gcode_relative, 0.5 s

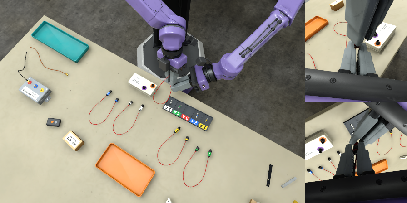R 547 -45 149, 34 -2 -94, 69 68 23, 11. L 559 -34 114, 14 -92 -38, -94 0 -34, 9. Camera 931 -84 955, -35 -4 -93, 4 100 -6

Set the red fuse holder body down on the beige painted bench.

T1 G91 G1 X0.0 Y0.0 Z0.0 A0.3 B-0.1 C-1.4 S7.1
T2 G91 G1 X0.0 Y0.0 Z0.0 A0.0 B0.0 C0.0 S0.0
